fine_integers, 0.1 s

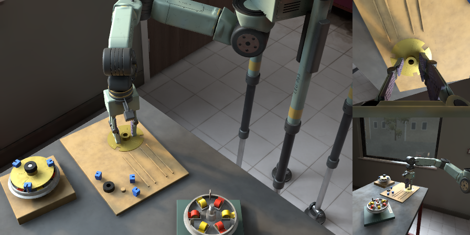R 683 132 855, 1 0 -100, 100 -2 1, 37. Base. Camera 889 1048 1780, -27 -68 -68, -93 37 0
68339,13159,85536,22393,21939,56,3731,0,0,0

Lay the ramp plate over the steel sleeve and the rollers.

68339,13159,85536,22450,21995,0,33,4,0,0
